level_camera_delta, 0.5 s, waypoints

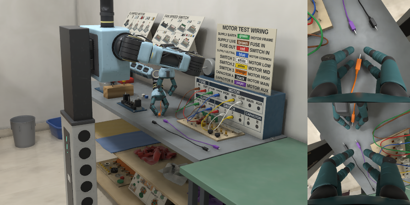R 69 476 1867, 0 100 0, 99 0 10, 20, tips 18 -18 131, 19 18 131, -19 18 131, -19 -18 131. L 37 610 1951, 6 79 -61, -99 -1 -11, 20, tips 18 18 131, 19 -18 131, -19 -18 131, -19 18 131. Base. Camera 1437, 0 27 96, 100 -1 0

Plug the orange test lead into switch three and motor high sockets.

R497503509500500500501i500501500m500501500r500500500 L486462544516507498499t500500500i500500500m500500500r500500500 B500500500
